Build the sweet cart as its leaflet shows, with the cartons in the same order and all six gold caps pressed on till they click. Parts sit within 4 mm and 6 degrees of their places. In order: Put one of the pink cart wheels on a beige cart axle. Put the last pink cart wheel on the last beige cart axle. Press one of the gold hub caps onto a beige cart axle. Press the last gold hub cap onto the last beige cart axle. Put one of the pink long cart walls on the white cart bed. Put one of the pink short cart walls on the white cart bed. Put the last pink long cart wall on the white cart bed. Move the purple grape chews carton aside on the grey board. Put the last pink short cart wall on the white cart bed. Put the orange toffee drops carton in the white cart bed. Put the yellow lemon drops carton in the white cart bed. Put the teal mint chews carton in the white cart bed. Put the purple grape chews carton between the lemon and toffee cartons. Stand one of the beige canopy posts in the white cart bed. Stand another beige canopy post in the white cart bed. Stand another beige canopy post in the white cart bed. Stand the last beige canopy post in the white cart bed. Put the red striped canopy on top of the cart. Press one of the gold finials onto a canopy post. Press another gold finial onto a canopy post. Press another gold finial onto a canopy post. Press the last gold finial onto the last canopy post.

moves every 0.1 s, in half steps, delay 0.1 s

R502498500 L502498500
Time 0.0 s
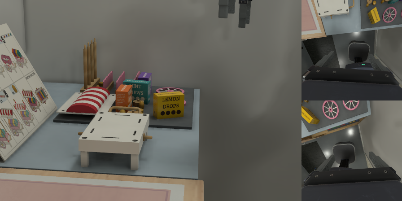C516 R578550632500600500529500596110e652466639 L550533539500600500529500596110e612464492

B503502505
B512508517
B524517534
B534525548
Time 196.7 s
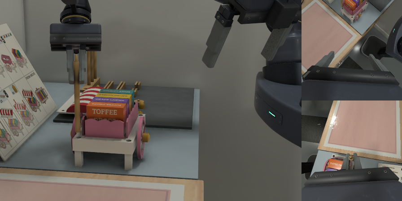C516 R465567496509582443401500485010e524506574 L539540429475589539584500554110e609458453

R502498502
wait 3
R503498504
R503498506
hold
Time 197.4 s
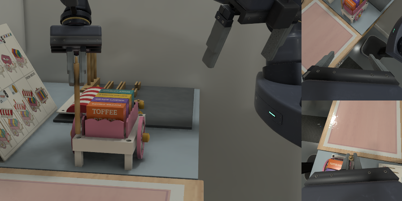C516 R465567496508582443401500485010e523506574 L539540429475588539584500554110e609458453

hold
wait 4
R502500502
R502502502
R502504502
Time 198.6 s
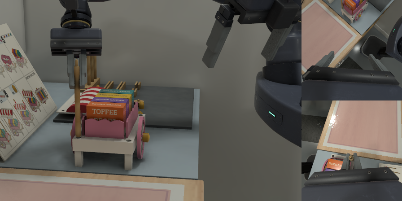C516 R465569496508582443401500485010e523507574 L539540429475588539584500554110e609458453

R503508504
R503512504
R502498502
hold
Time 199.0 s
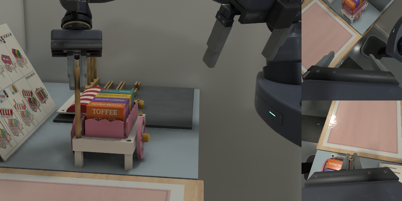C516 R465570496508582443401499485010e523507575 L539539429475588539584500554110e609458453

hold
hold
hold
hold
hold
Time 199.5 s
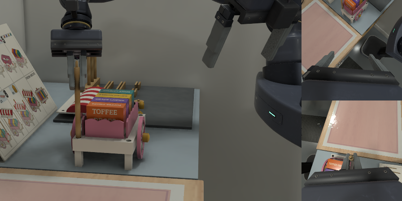C516 R465570496508582443401500485010e523507574 L539540429475588539584500554110e609458453

R503496504
hold
R502494500
R502496498
R504502499
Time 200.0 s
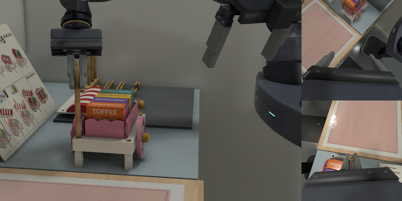C516 R465569496508582443401500485010e523507574 L539540429475588539584500554110e609458453

R502506502
R502508502
R502510502
R502510502
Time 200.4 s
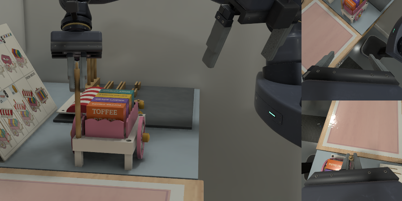C516 R465571495508582443401500485010e523507574 L539540429475588539584500554110e609458453

R503508504
R503508504
R502510502
R502510502
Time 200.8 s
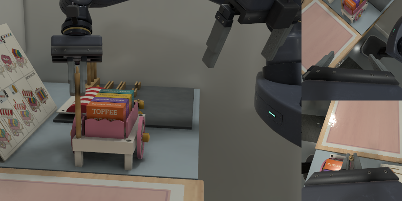C516 R465573495508582443401500485010e523508574 L539540429475588539584500554110e609458453

R500510502
R501508504
R503508504
hold
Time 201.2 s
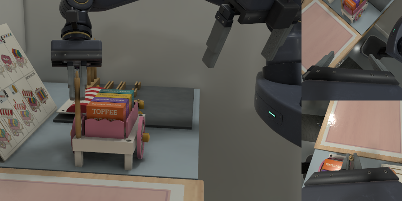C516 R465576495508582443401500485010e522510574 L539540429475588539584500554110e609458453

hold
R502502502502500500513
hold
hold
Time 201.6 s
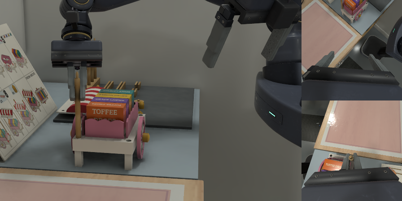C516 R465576495508582443401500485013e522510574 L539540429475588539584500554110e609458453

hold
hold
hold
hold
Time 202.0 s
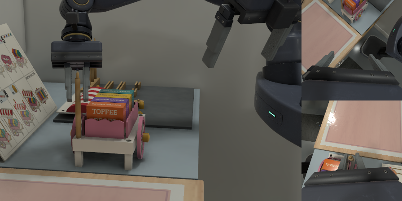C516 R465576495508582444401500485023e522510574 L539540429475588539584500554110e609458453

hold
hold
hold
hold
R500480514
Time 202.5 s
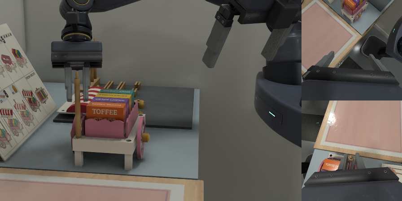C516 R465576495508582444401500485023e522510574 L539540429475588539584500554110e609458453

R498460529
R496444539
R497440545500502500506
R495442559500512500500
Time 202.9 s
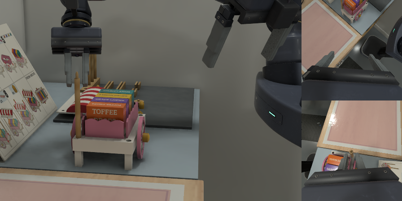C516 R464567501508582444401500485023e523506577 L539540429475588539584500554110e609458453

R495448576500522498500
R496462592498526498500
R495476602498528500500
R497486612500530500500
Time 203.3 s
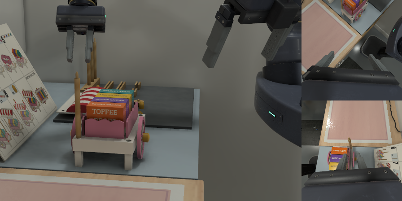C516 R463558518499582442400500502029e528495590 L539540429475588539584500554110e609458453

R498492609500530500500
R498498609500530500500
R498500607500530500500
R498502609500530500500
